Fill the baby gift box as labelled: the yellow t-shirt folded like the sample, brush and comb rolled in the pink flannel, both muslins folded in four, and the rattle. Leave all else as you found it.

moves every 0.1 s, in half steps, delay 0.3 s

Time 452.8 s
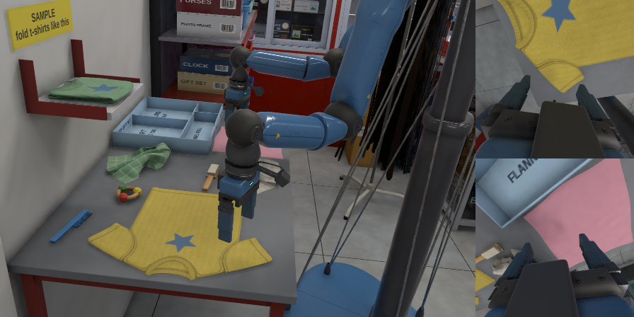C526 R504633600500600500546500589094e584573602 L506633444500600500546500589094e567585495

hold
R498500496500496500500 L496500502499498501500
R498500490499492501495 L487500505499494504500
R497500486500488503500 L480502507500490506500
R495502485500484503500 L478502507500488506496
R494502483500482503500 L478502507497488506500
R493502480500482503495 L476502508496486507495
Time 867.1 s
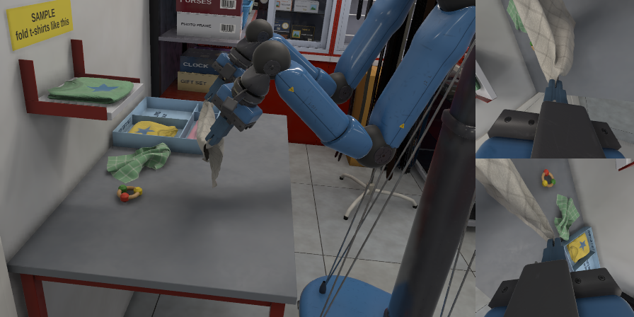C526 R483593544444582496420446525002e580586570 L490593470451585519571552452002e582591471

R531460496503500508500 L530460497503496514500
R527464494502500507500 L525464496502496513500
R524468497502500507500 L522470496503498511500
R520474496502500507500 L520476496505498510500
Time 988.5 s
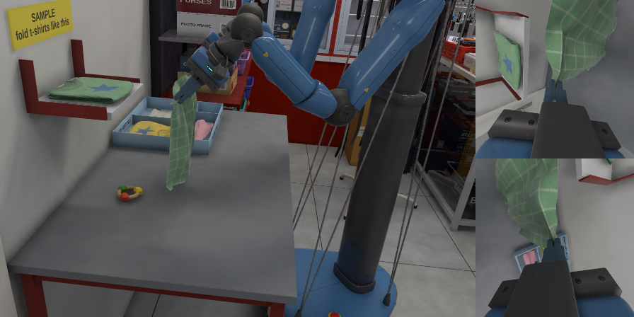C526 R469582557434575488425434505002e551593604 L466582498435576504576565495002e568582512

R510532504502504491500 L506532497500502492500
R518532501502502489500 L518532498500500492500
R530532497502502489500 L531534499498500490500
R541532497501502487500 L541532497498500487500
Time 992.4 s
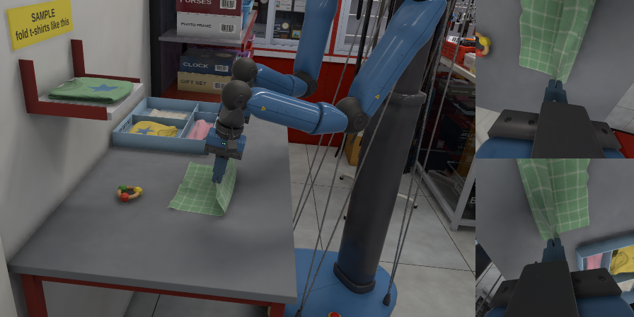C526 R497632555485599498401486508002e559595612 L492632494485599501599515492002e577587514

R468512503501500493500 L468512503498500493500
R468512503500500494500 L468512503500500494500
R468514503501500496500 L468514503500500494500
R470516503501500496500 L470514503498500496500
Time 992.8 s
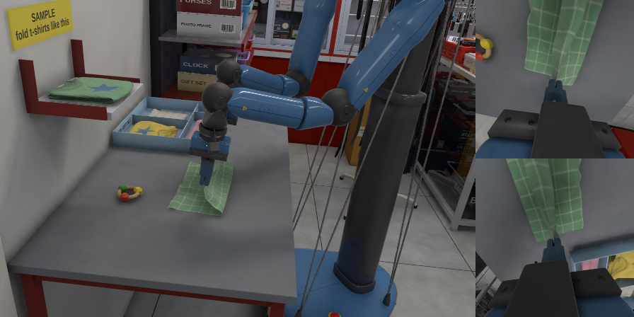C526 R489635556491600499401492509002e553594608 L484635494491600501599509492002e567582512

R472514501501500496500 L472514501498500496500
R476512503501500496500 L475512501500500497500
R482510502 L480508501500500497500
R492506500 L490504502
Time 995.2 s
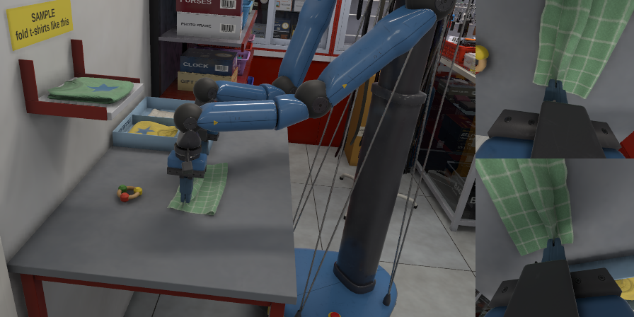C526 R478649557498600500400498508002e544600603 L473649495498600500600502492002e551578511

R508512500 L508512500
R506510500 L508512500
R503506500
hold
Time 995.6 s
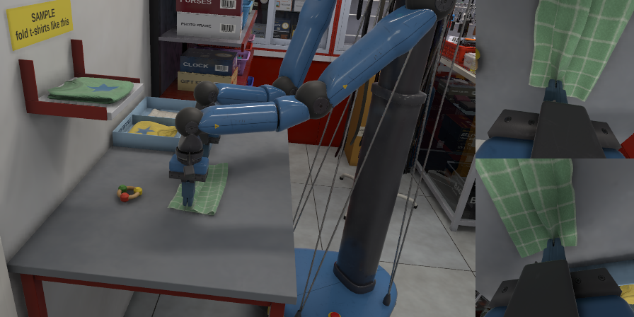C526 R480652557500600500400500508002e544600604 L475652495499600500600501492002e552578511

hold
hold
R501490501 L500490500
R503478500500500503500 L500478500
R503472500 L503472500500500503500
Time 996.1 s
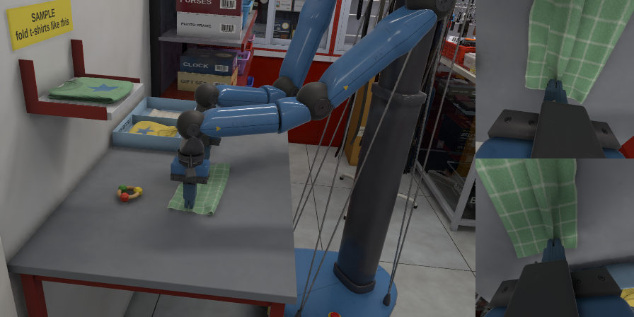C526 R480653557500600500400500508002e545600604 L475653495499600500600501492002e553579511

R501470501500500503500 L503470500500500506500
R500468500500500506500 L503468500500500506500
R504468498500500506500 L504468498502500504500
R511468499500500506500 L511470499500500506500
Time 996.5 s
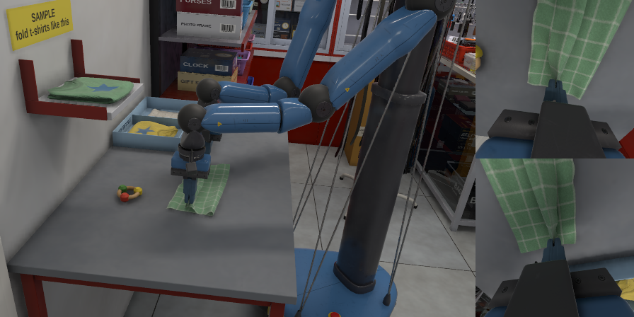C526 R481647557498600500400498508002e545600604 L475648495497600500600503492002e555581511

R520468499502500507500 L520468499500500508500
R531468499500500508500 L531470499500500508500
R540470498499500510500 L539470495502500507500
R544474497499500510500 L544474497502500507500
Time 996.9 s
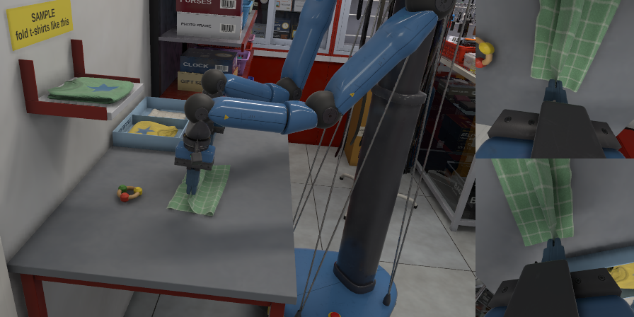C526 R483640556493600501401493508002e548601605 L478640495492600500599508492002e561586512

R544478497499500510500 L545478498502502510500
R544482497499500510500 L545482498501502511500
R544484497499500510500 L545484495501500511500
R547486496499498510500 L545488495501500511500
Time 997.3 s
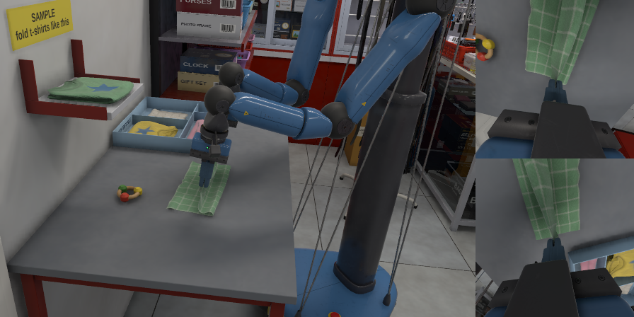C526 R491635556486599500401486508002e553603607 L486635494486599501599514492002e569591512

R547488496501498511500 L545490498502500510500
R538490497499500510500 L540490498500500508500
R530492497499500507500 L530492497500500508500
R517496499 L515496498
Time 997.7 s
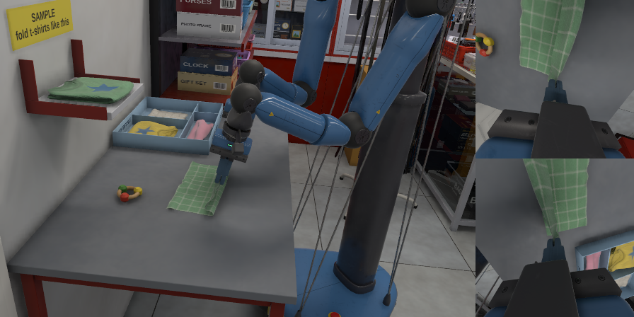C526 R501631555477597499403478508002e561604612 L496632493477597502597523491002e581598514

hold
R497502500500500500500
hold
hold
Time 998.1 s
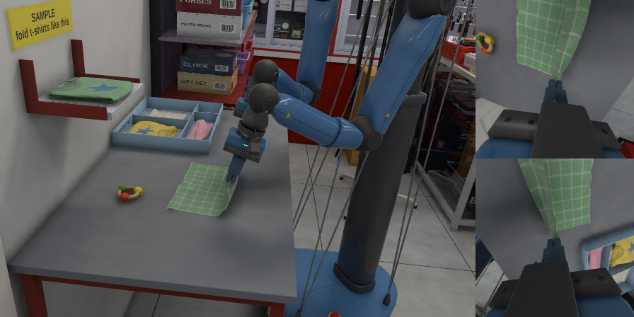C526 R507630555473596499404473508002e565605615 L502630493472596502596528492002e589601515

R501498501
hold
L500500500
hold
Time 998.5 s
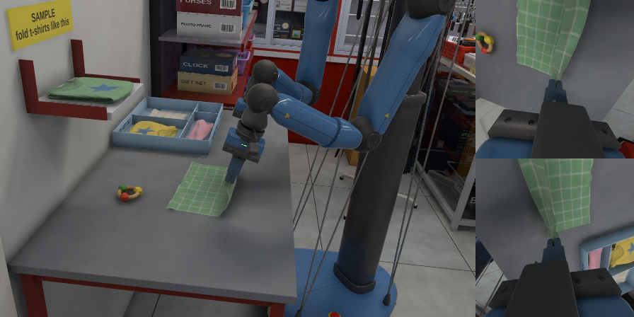C526 R506630555473596499404473508002e565605615 L501630493473596502596528492002e589601515

hold
R490502496500504494500 L483502498500502494500
R480506492501508490500 L466504493499506489500
R471508490501508487500 L456508492498508487500
R466510493499506486500 L453510495498506487500
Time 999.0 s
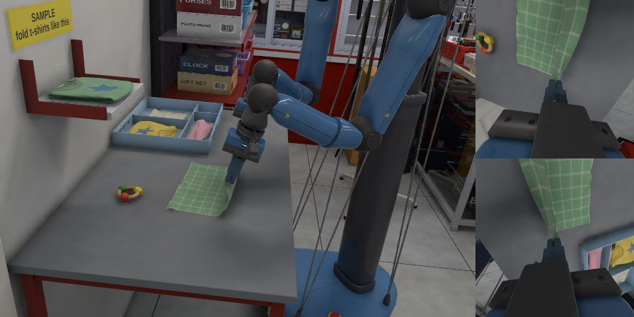C526 R506630555473596499404474508002e564605614 L501631493473596502596527491002e587600515

R467510497501504487500 L457510499498504487500
R470510503501502490500 L465510503499502489500
R471512506501500490500 L469512507498500490500
R471516506501500490500 L471514506497500492500
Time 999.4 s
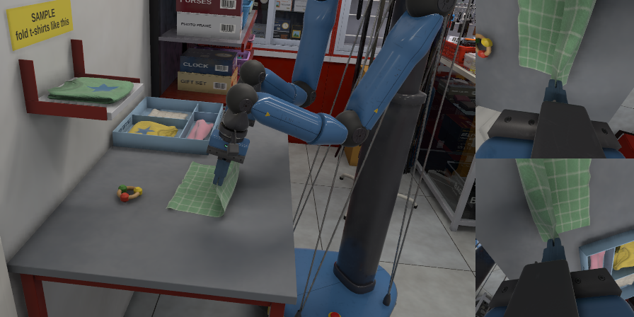C526 R500632553482598500402482513002e559604610 L492632492482598503597518487002e577596512

R469516504500500492500 L472516504498500493500
R470518503500500494500 L472518504500500494500
R470520503498500496500 L472520504500500494500
R472520504498500496500 L472520504
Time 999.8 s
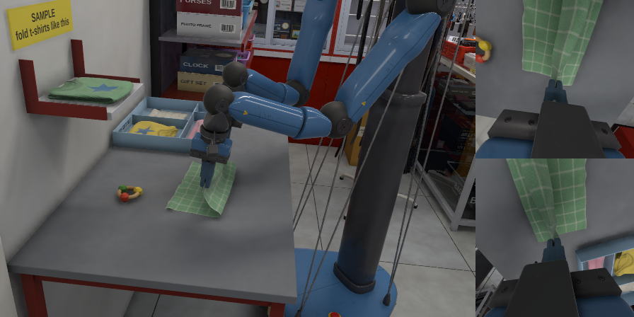C526 R494635554491600502401490514002e553602606 L485635493490600501598510486002e567590511

R475520504 L475520504499500499500
R478522504500500497500 L478522504500500497500
R479524502 L479522502
R482522502 L482522502499500499500
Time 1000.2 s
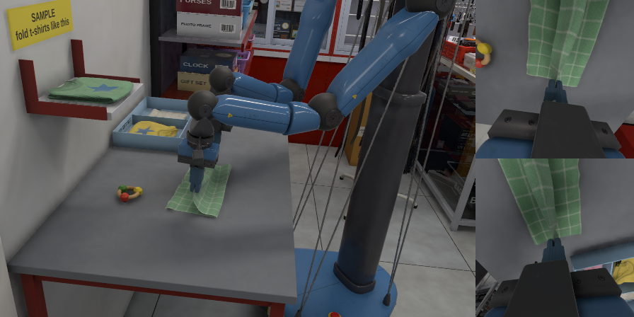C526 R487640555495600501401495514002e549601604 L478640493494600501599506486002e559585511

R485522502499500499500 L485522502499500499500
R489520503500500497500 L487520502
R493518502500500497500 L490518502500500497500
R494518500 L493516502
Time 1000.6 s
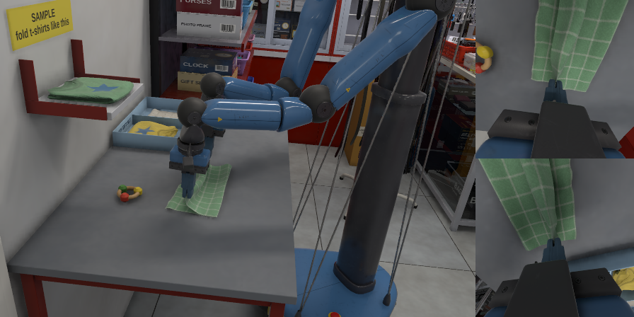C526 R482646555497600501401497514002e546600603 L473646494497600500599503486002e552578511

R497516500 L499514501
R503512500499500499500 L504514501499500499500
R507510501500500497500 L507510498500500497500
R507508501 L507508498
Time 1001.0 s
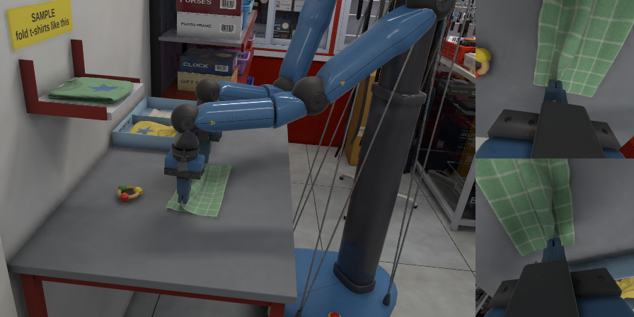C526 R480650556498600500401498514002e544600603 L471650494498600500599502486002e549575510

R507508498 L506508500
R506506497 L506506500
R503502500499500499500
hold
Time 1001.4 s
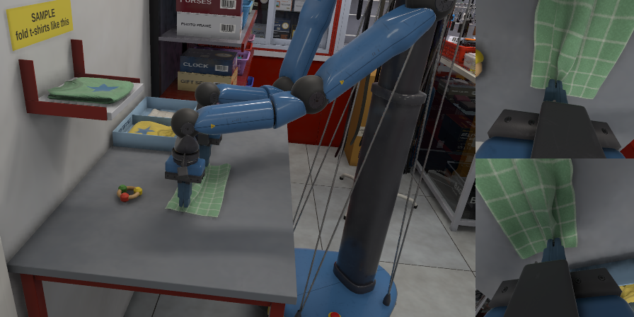C526 R481652556500600500401500514002e545600603 L472652494499600500599501486002e549575510

hold
R500500500
L500500500
R500502500 L500502500
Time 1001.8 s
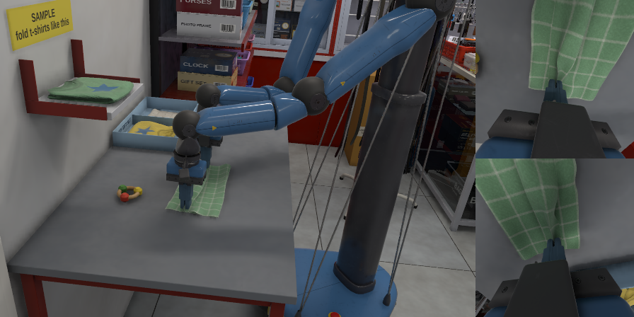C526 R481653556500600500401500514002e545600604 L473653494499600500599501486002e549575510

L500504500
R500504500 L500506500
R500504500500500500511 L500504500499500499511
hold
hold
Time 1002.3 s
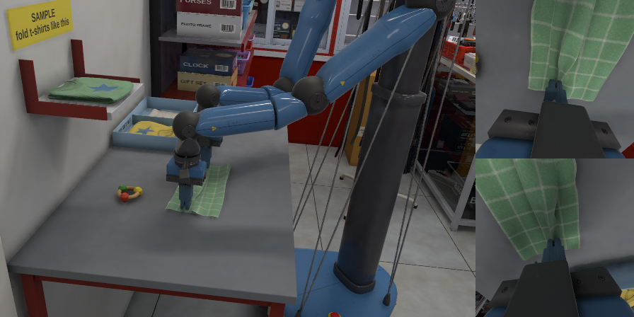C526 R481653555500600500401500514002e545600604 L473654494499600500599501486002e549575510

hold
hold
hold
R500500500500500500506 L499502501500500500506
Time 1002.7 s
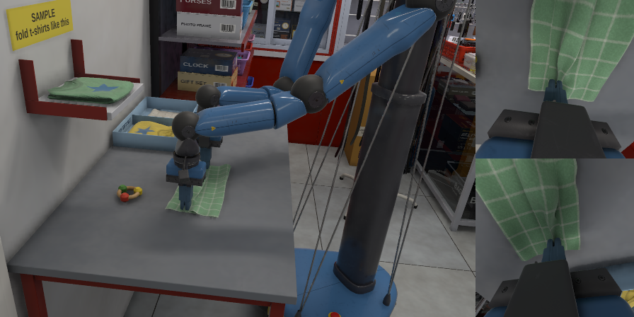C526 R481654556500600500401500513006e545600604 L473654494500600500599500486002e548574510

R497502500 L496502502
R494502500500500500506 L494502500500500500506
R492500500 L493502502
R490500502500500500506 L493502502500500500507
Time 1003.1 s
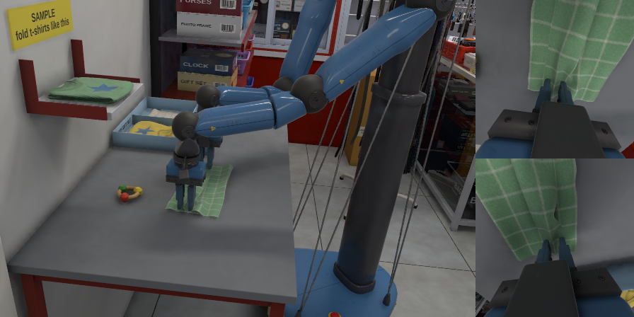C526 R481654556500600500401500513019e545600603 L473654494500600500599500486019e548573510

R490500502 L492502500
R492500500500500500505 L492502500501500501505
R492502500 L493502502
R493502502 L493502502
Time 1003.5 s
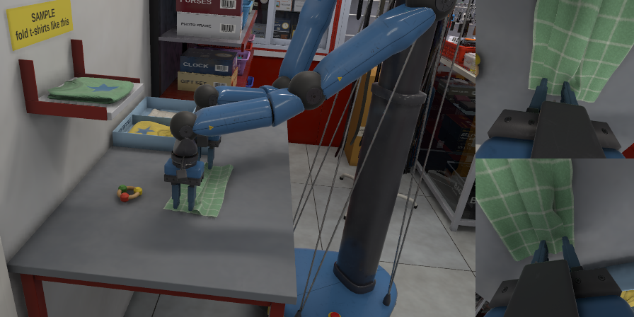C526 R480654556500600500401500514031e544600603 L471654495500600500599500486031e545571510

R494500500 L493502502
R494500500 L493502502
R494500500
R494500500 L496500502
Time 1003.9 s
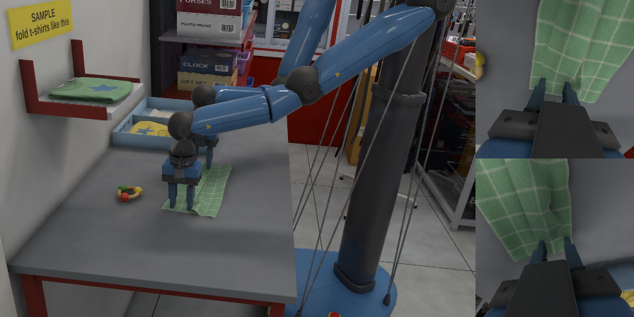C526 R478654556500600500401500514036e543599603 L470654495499600500599501486036e544568509

R497494500 L497494500
R501488499501500501503 L500488500501500501503
R504478498502500504500 L504478498500500503500
R506472500500500506504 L507472498500500503504
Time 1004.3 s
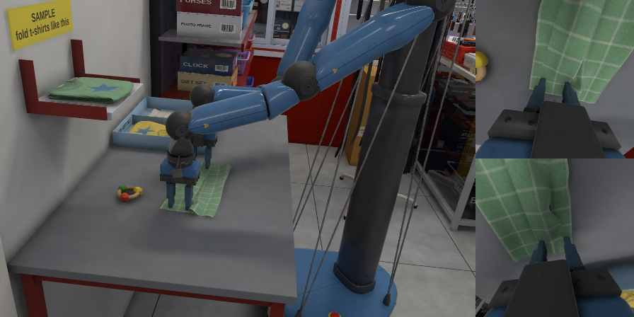C526 R477654556500600500401500514036e542599602 L469654495500600500599500486036e542566509

R504474501 L506472500500500503500
R504480501501500501500 L503478500500500503500
R503488500 L500488500
hold
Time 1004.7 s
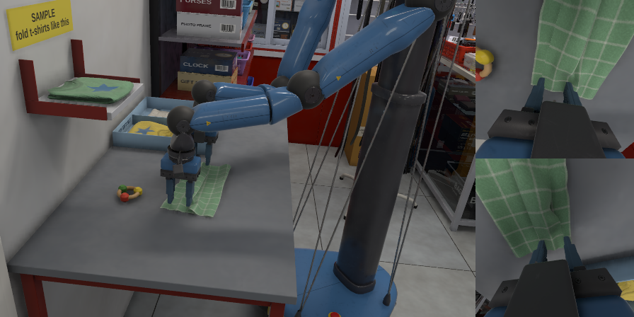C526 R478649556497600500401497514040e543599603 L469649495498600500599502486040e547573510

L500500500
hold
hold
hold
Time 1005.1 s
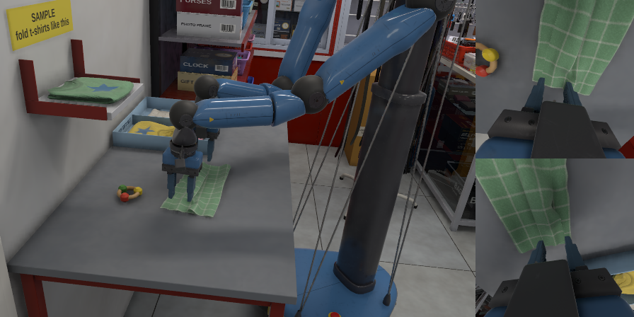C526 R478647556497600501401497514040e543599603 L469647495497600501599503486040e548574510

hold
R502502491
R505504480499500499497
R506506473
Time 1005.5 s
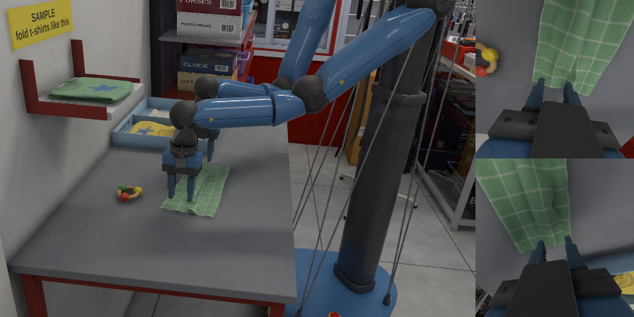C526 R478647556497600501401497514040e543599603 L469647495497600501599503486040e549575510

R507506469500500497500
R508506467500500497500
R508508470
R509508476499500499500
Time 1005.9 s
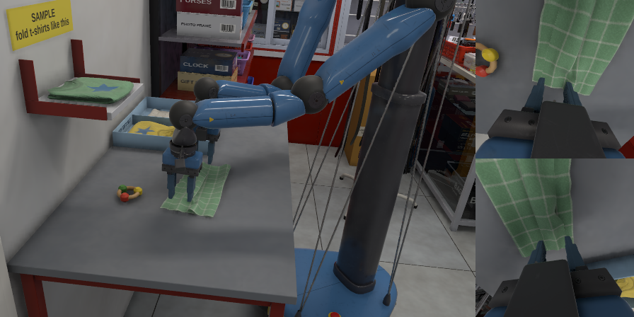C526 R479648552498600500401498514040e543599601 L469647495497600500599503486040e548574510

R506508481
R502512489
R503514494
R503514497
